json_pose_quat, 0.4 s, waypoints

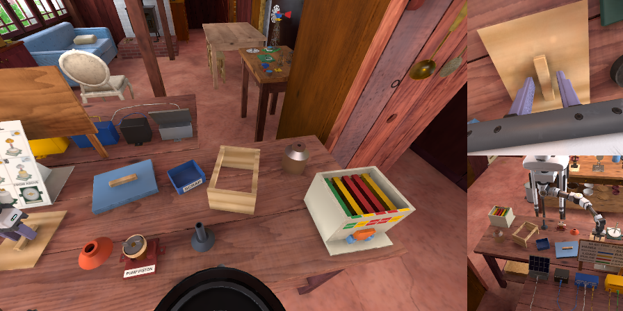R 588 583 25, 0 0 -100, 8 100 0, 36. Base. Camera 251 -14 599, 70 -12 -70, -17 -99 0
{"arm": {"position": [0.588, 0.583, 0.025], "rotation": [0.001, -0.039, -0.999, 0.000], "gripper": 0.036}, "base": [0.000, 0.000, 0.000]}

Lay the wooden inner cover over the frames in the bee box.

{"arm": {"position": [0.588, 0.583, 0.022], "gripper": 0.030}}
